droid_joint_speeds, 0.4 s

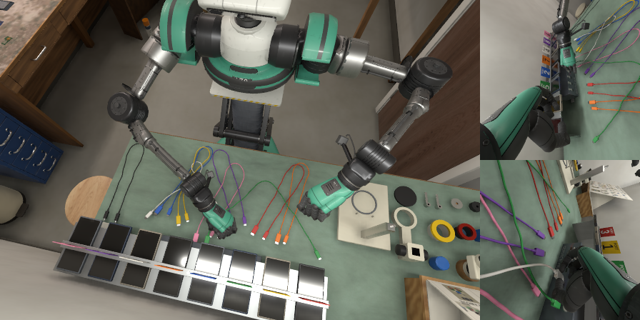R joints 68 30 -81 90 53 -38 -29, 570 17 46, 54 -6 -84, 10 99 0, 4, tips 17 33 106, 20 60 108, 6 45 63, -10 43 56, -22 42 51. L joints 88 85 -76 119 97 -54 -40, 480 285 232, 34 16 -93, -42 91 0, 14, tips 17 -26 106, 17 -67 108, 7 -44 74, -10 -40 66, -22 -39 60. Torso joints 265. Base. Camera 671 110 909, -41 -9 -91, -20 98 0

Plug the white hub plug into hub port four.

[-0.02, -0.08, -0.02, -0.18, 0.06, 0.08, -0.11, 1.00, -0.002, -0.017, 0.010, -0.004, 0.015, 0.009, 0.000, 0.000, 0.000, 0.000, 0.000, 0.000, 0.000, 0.000, 0.000, 0.00, 0.00, 0.00, 0.00, 0.00, 0.00, 0.00, 0.85, 0.000, 0.000, 0.000, 0.000, 0.000, 0.000, 0.000, 0.000, 0.000, 0.000, 0.000, 0.000, 0.000, 0.000, 0.000, 0.000, 0.000, 0.000, 0.000]
